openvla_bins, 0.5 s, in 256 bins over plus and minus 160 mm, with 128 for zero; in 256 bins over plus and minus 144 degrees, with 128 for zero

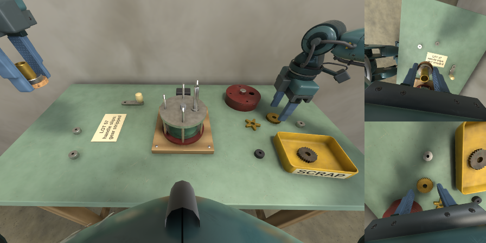R 309 -37 474, 0 70 71, -9 71 -70, 58. L -275 -80 273, 0 70 72, 1 -72 70, 37. Base. Head 0 46. Camera 356, 0 -70 -72

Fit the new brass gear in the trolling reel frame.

128 139 140 128 128 128 135 128 128 128 128 128 128 0 128 128 128 128 128
